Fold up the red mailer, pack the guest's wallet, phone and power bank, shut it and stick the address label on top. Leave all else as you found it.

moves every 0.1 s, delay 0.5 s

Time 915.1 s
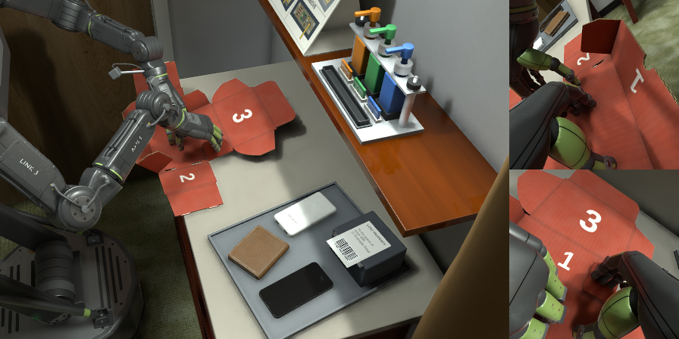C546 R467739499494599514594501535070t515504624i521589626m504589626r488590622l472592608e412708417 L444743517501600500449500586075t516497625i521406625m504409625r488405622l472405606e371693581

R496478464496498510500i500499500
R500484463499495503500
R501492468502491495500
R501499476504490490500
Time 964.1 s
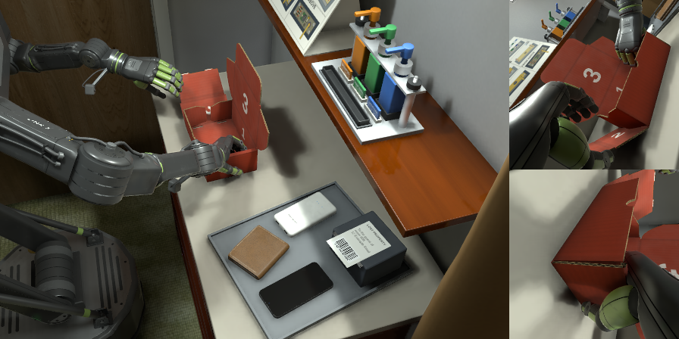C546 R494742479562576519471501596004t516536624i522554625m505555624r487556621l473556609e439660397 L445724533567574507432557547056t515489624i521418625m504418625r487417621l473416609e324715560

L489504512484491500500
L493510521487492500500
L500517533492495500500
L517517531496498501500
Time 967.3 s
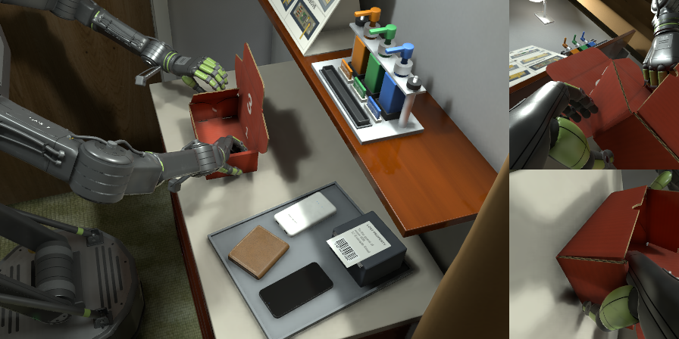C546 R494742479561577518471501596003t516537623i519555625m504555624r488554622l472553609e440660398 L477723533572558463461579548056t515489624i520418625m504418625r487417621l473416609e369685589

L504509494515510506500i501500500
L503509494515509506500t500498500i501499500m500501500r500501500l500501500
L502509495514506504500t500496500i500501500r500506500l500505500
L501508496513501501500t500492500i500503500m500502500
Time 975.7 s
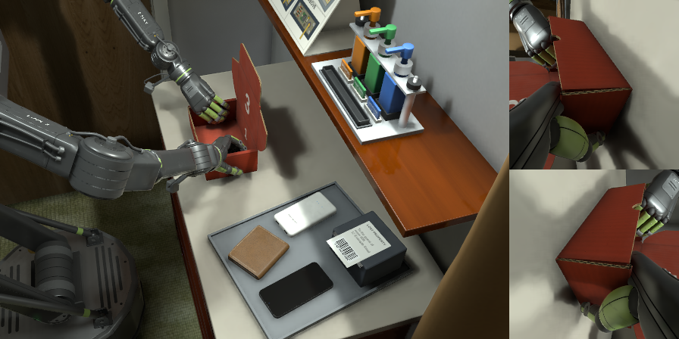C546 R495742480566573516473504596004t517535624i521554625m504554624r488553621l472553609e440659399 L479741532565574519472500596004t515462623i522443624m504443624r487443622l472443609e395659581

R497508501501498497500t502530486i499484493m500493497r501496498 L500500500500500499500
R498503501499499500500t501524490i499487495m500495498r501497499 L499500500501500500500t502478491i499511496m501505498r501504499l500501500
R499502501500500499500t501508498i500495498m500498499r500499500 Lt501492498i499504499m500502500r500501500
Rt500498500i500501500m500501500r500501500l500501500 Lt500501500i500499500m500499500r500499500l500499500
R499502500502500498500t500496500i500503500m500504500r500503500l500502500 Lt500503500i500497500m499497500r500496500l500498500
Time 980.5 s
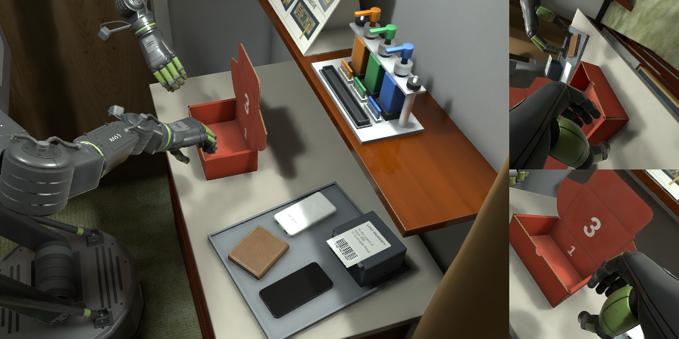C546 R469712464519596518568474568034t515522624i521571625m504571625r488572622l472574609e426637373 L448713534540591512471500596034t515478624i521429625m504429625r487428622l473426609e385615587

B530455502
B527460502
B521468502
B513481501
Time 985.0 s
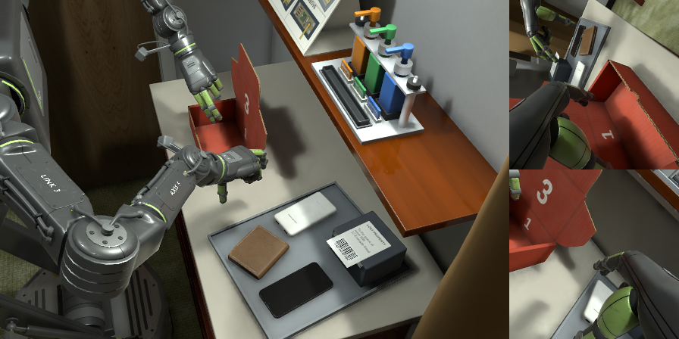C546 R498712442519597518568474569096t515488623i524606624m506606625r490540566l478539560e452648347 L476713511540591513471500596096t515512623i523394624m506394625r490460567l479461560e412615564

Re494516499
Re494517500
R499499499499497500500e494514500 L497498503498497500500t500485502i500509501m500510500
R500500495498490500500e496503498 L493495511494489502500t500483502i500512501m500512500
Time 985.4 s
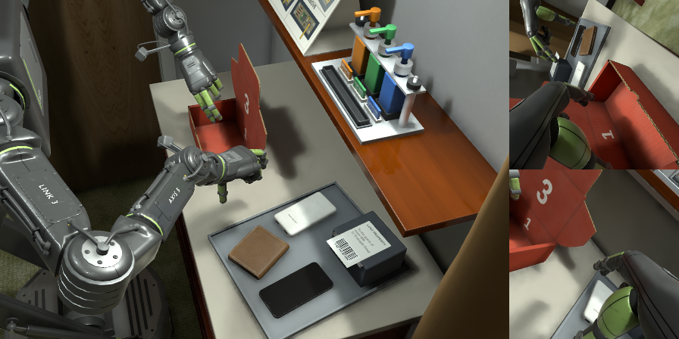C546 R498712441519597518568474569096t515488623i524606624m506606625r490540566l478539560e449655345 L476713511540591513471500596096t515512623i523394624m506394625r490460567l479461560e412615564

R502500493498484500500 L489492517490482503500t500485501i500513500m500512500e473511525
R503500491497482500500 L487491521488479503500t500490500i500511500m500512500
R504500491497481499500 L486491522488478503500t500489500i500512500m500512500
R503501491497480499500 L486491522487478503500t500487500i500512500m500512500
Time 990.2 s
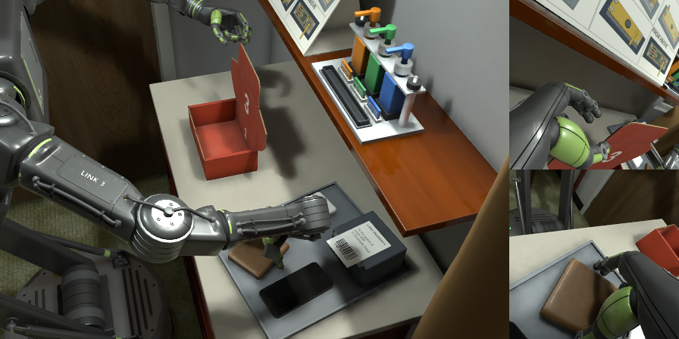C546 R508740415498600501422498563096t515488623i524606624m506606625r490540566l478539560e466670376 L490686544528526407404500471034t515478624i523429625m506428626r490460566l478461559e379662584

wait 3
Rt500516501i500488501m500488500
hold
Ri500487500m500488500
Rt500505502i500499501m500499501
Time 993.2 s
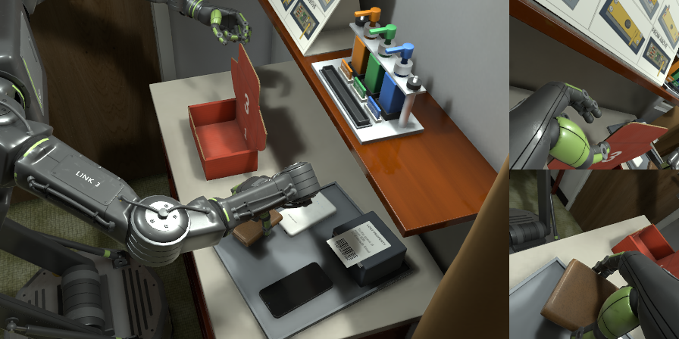C546 R503728431498600501431498572085t515498625i523598626m506598625r490543556l478542551e465666372 L490686544528526407404500471034t515478624i523429625m506428626r490460566l478461559e379661583

R485488544501510500500
R486493544501509500500
R487497545500508500500t500523501m500488500
R488499546500508499500
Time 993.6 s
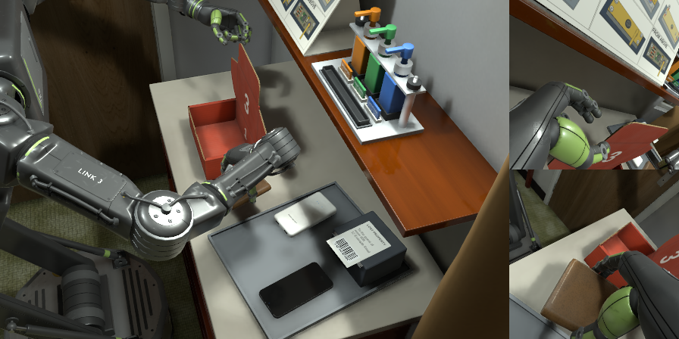C546 R496721450499600501442498582085t515498625i523598626m506598625r490543556l478542551e467666374 L490687544528526407404500471034t515478624i523429625m506428626r490460566l478461559e379662583

R488501546501507499500e506501532
R488501545501507500500
R489501545500507500500
R489504544500507500500
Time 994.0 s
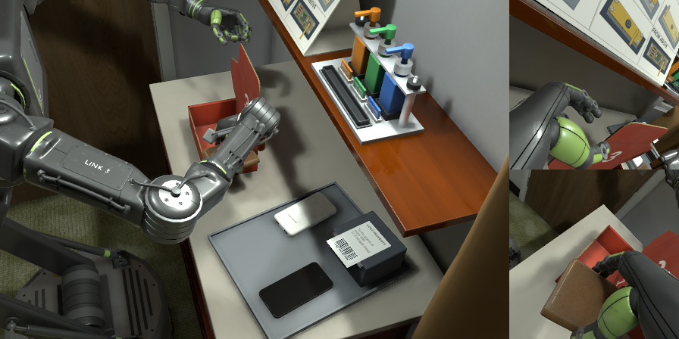C546 R490717470499600502454498589085t515498625i523598626m506598625r490543556l478542551e469665382 L490687544528526407404500471034t515478624i523429625m506428626r490460566l478461559e379662583

R492517533501506499500
R496532520
R499542508501501500500e492519516
R501542501
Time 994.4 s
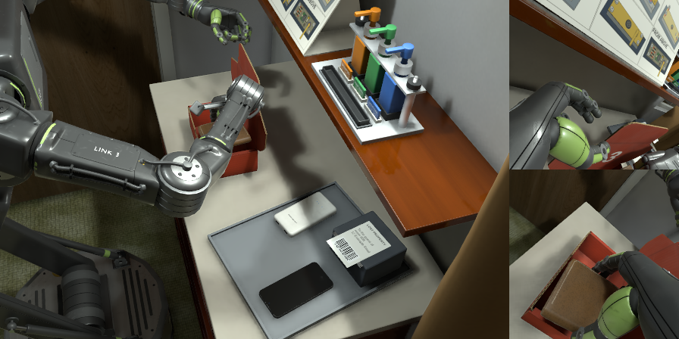C546 R485718490499600502464498593085t515498625i523598626m506598625r490543556l478542551e472666396 L490687544528526407404500471034t515478624i523429625m506428626r490460566l478461559e379661583

R501530498
R499515499
R499507499
R499506499
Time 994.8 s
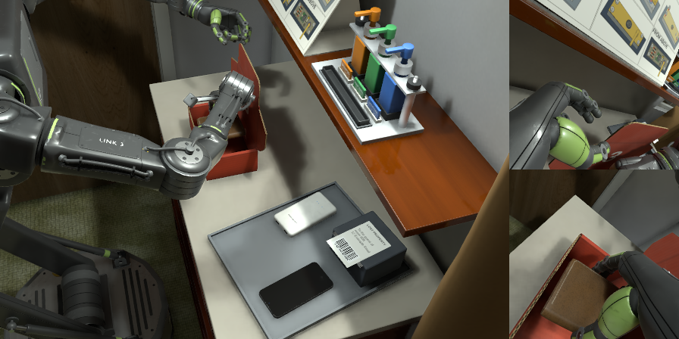C546 R482729504499600502471498596085t515498625i523598626m506598625r490543556l478542551e471670409 L490687544528526407404500471034t515478624i523429625m506428626r490460566l478461559e379661583

hold
hold
hold
hold
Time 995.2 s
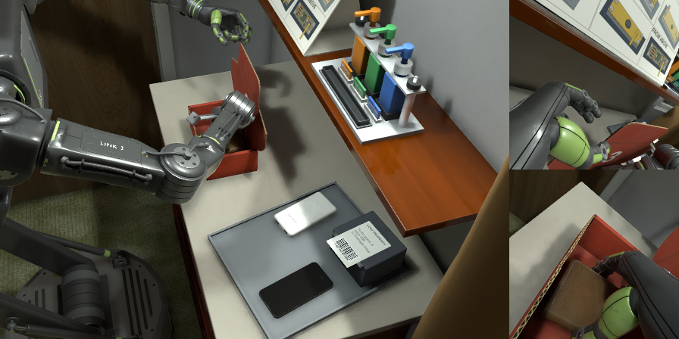C546 R483740504499600502471498596085t515498625i523598626m506598625r490543556l478542551e468676412 L490687544528526407404500471034t515478624i523429625m506428626r490460566l478461559e379661583

hold
R500499498
hold
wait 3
Rt500514501i500492501m500493500
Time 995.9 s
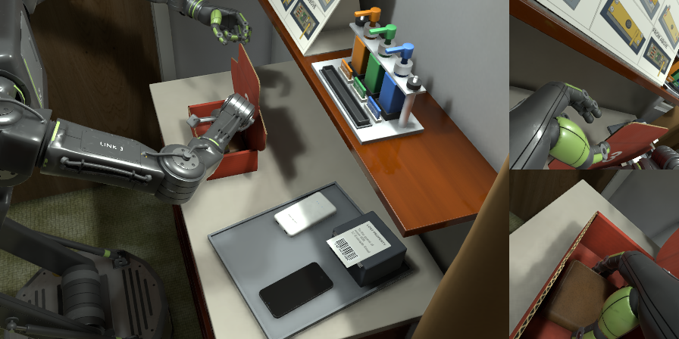C546 R483742504499600502471498596085t515498625i523598626m506598625r490543556l478542551e467677413 L490687544528526407404500471034t515478624i523429625m506428626r490460566l478461559e379661583

Rt500502500i500499500m500499500
Rt500498500i500502500m500502500
Rt500497500i500503500m500504500
Rt500495499m500506500r500499501l500499501
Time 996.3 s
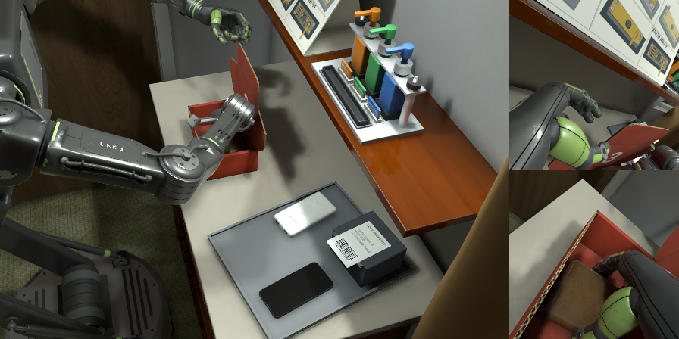C546 R483742504499600502471498596085t515498625i523598626m506598625r490543556l478542551e467677412 L490687544528526407404500471034t515478624i523429625m506428626r490460566l478461559e379661583

Rt501494499i500504499r500499502
Ri500504499r500498506l501498505
Rt500498500i500502500r500499505l501499503
Rl501498506
Ri500499500r500498503
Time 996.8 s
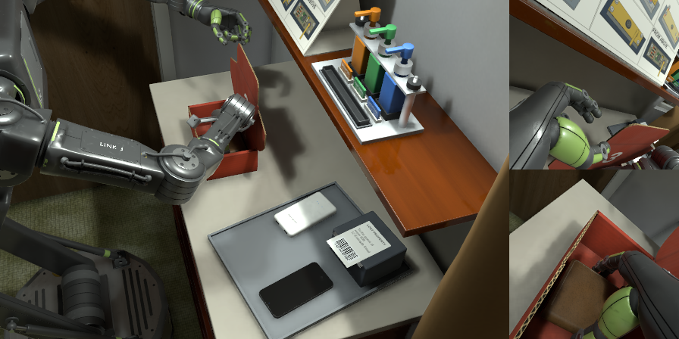C546 R483742504499600502471498596091t514494624i524601625m506601625r490543556l478542551e467677412 L490687544528526407404500471034t515478624i523429625m506428626r490460566l478461559e379661583

Rr500498503l500499504
R499500499r500499503
R499496499i500501500
R499485498
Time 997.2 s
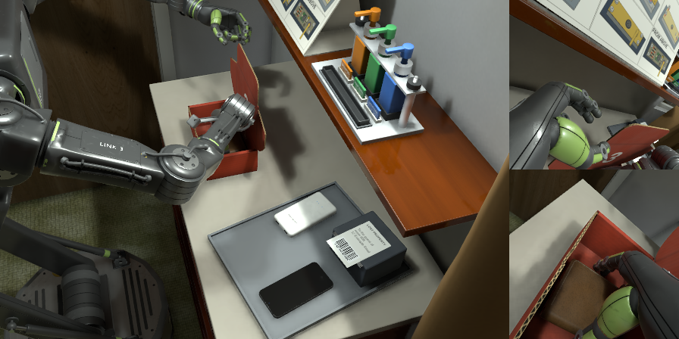C546 R483742504499600502471498596096t515489623i524605624m506605625r490541560l478540554e467677412 L490687544528526407404500471034t515478624i523429625m506428626r490460566l478461559e379661583

R499472498t500505501i500495501m500495500r500501502
R498459498t500504501i500494501
R498453494500503500500t500504501m500495500e511475488
R500459484499510500500t500504501m500499500r499500500
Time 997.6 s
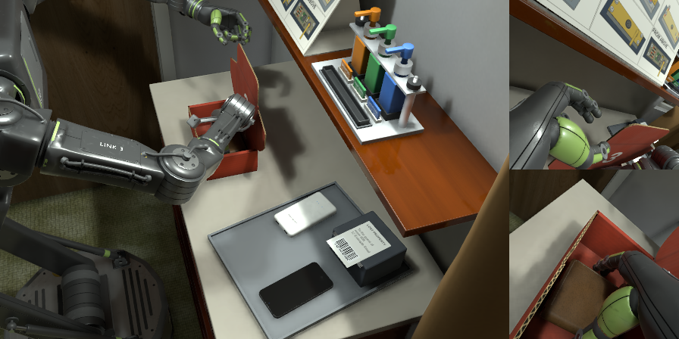C546 R483742504499600502471498596096t515489624i524604625m506605625r490539564l478539559e467677412 L490687544528526407404500471034t515478624i523429625m506428626r490460566l478461559e379661583

R503472474499517500500t500501500m500499500r499500500
R506485468500522500500t500503500i500499500m500498500r500500499
R507493465501524500500t500506501i500496501m500496500r500500497l501501498
R507497464500525500500t500499500i500501500m501500500r501500500l501500500
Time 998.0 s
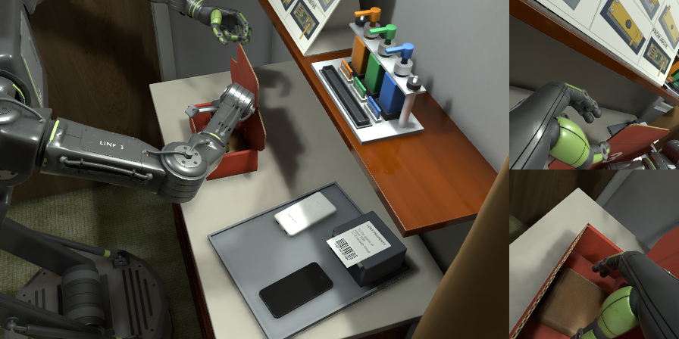C546 R483731504499600502471498596093t515493624i524600626m506601625r490540566l478539559e470673410 L490687544528526407404500471034t515478624i523429625m506428626r490460566l478461559e379661583

R507498464500525501500i500501500m500501500r500500501
R507497465500526501500
R507497465500526500500t500498499l500500501
R507497464500525500500
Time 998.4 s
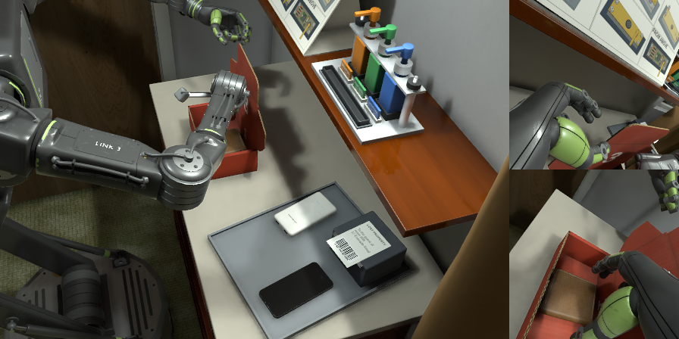C546 R484719496500600502489498599089t515496625i524599626m506600625r490540566l478539559e473664396 L490687544528525407404500471034t515478624i523429625m506428626r490460566l478461559e379661583

R507498465500525500500e490498476
R508498467499525500500
R509499470499525500500
R509501474500525501500
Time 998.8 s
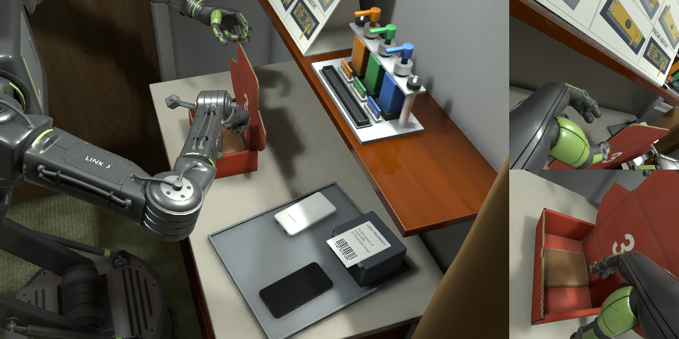C546 R488717479501600502531498595089t515495625i524599626m506599625r490540566l479539559e469663380 L490687544528526407404500471034t515478624i523429625m506428626r490460566l478461559e379661583

R511503479500525501500
R516504484500526500500
R518505489499525500500
R520505491499525500500
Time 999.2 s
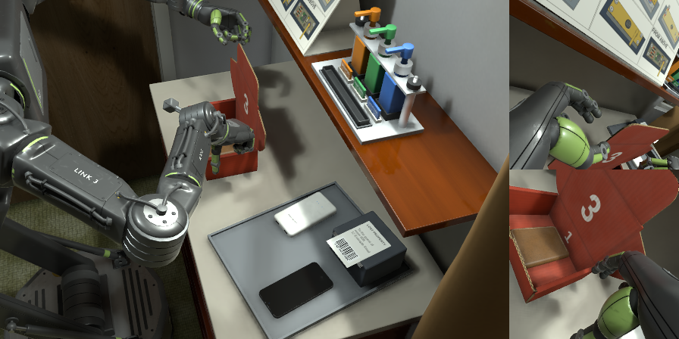C546 R491717464502600502564497577090t515494624i524599626m506599625r490540566l479539560e465662368 L490686544528526407404500471034t515478624i523429625m506428626r490460566l478461559e379661583

R522506493500525500500
R523506494500525499500e507506519
R523506494499525499500e508504522
R523506494499525500500
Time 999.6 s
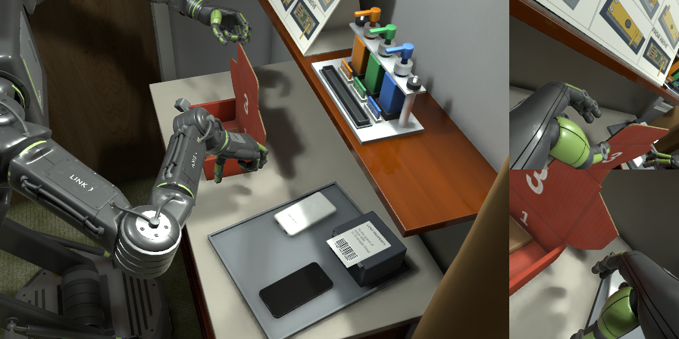C546 R497718454502600501588498547090t515494624i524599626m506599625r490540566l479539560e463665366 L490686544528526407404500471034t515478624i523429625m506428626r490460566l478461559e379661583

R523506494500525500500
R522506493500525499500
R522506493499525499500
R523506494500525500500
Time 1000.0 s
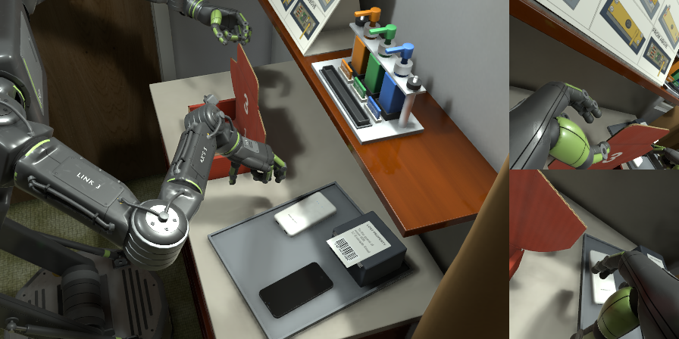C546 R507721451502600501599498510090t515494624i524599626m506599625r490540566l479539560e465669373 L490687544528526407404500471034t515478624i523429625m506428626r490460566l478461559e379661583

R523506494500525500500
R523506493499525500500e505500532
R523506493499525499500e505497534
R523506493500525499500
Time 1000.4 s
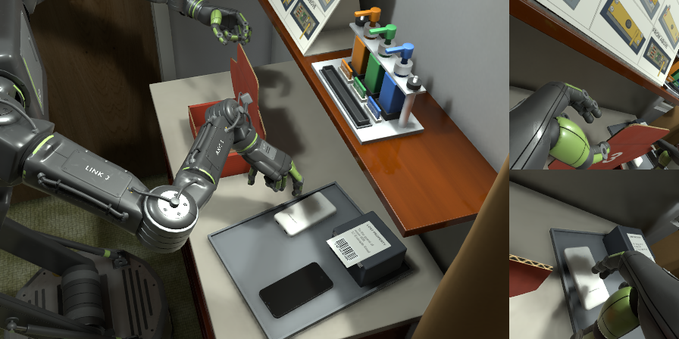C546 R517724449502600500596498472090t515494624i524599626m506599625r490540566l479539560e467672383 L490687544528526407404500471034t515478624i523429625m506428626r490460566l478461559e379661583

R519505494500521499500
R510502496500511500500
hold
hold
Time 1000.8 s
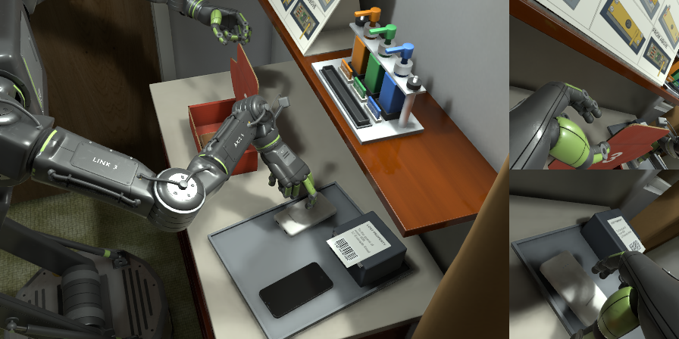C546 R528727446501600499578498438090t515494624i524599626m506599625r490540566l479539560e469673396 L490687544528526407404500471034t515478624i523429625m506428626r490460566l478461559e379661583

hold
hold
hold
hold
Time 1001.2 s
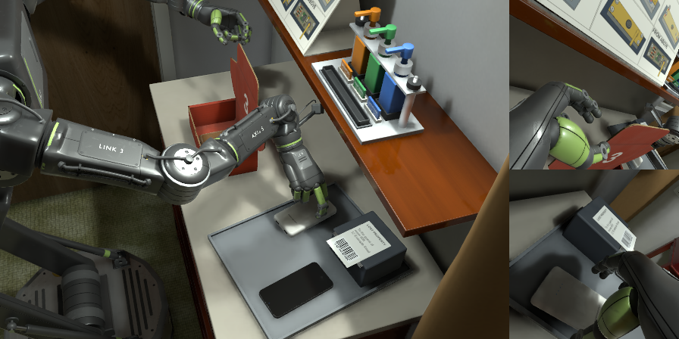C546 R536730445501600498557498418090t515494624i524599626m506599625r490540566l479539560e470672408 L490687544528526407404500471034t515478624i523429625m506428626r490460566l478461559e379661584

R499500499
hold
R498499499
hold
R499499499t500502500i500498500m500498500
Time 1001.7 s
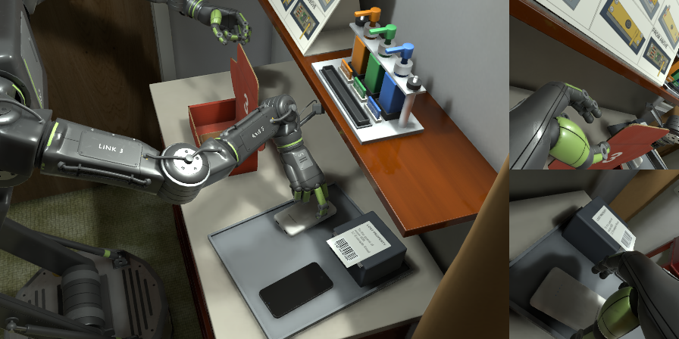C546 R536730444501600498557498418090t515494624i524599626m506599625r490540566l479539560e470672408 L490686544528526407404500471034t515478624i523429625m506428626r490460566l478461559e379661584

R501505497t500505501i500499500r500500499
R503513496500501499500t500502500r500500499
R502515496t500505501i500499500m500498500
R500513498500501500500t500499500m500499500r500500501
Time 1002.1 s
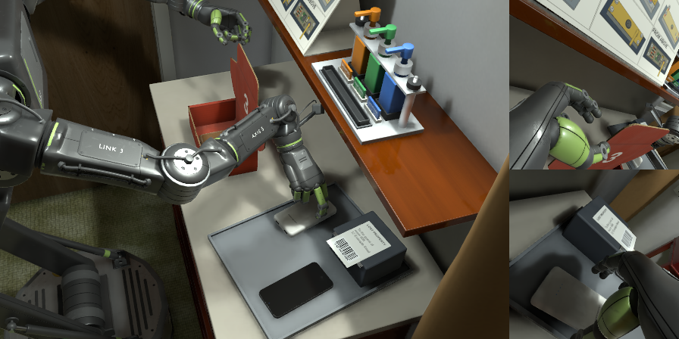C546 R535730445501600498558498418090t515494624i524599626m506599625r490540566l479539560e470672408 L490687544528526407404500471034t515478624i523429625m506428626r490460566l478461559e379661584

R499511498
R499511499
R500507497
R502502495
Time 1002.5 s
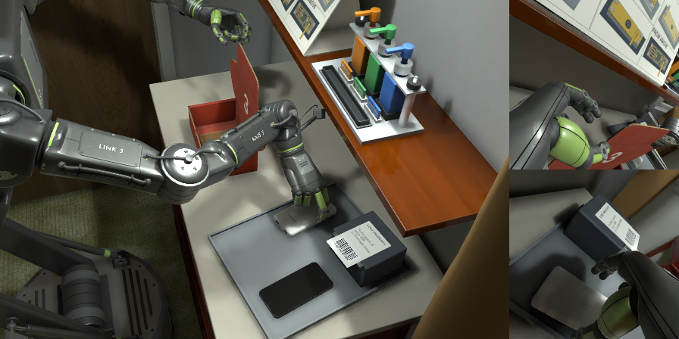C546 R536734444501600498557498418085t515498625i524598626m506597625r490540566l479539560e469673409 L490687544528526407404500471034t515478624i523429625m506428626r490460566l478461559e379661584

R503499493r500500499
R503498493
R502499493
R502499494
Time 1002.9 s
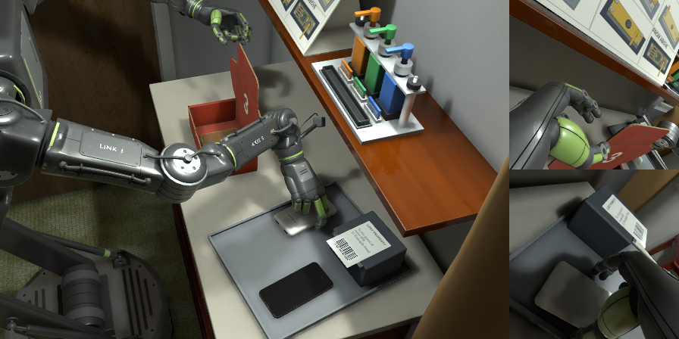C546 R537739444501600498556498417085t515497625i524596626m506596625r490540567l479539560e468675412 L490687544528526407404500471034t515478624i523429625m506428626r490460566l478461559e379661584

Rt500502500
R498500500
R497502501t500503500
R498504500
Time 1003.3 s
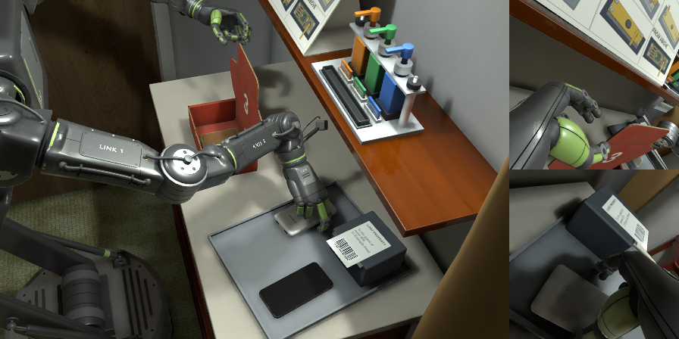C546 R538739442501600498556498417086t515496625i524596626m506596625r490540566l479539560e468676411 L490687544528526407404500471034t515478624i523429625m506428626r490460566l478461559e379661584

R499503499t500501500
Rt500499500
hold
hold
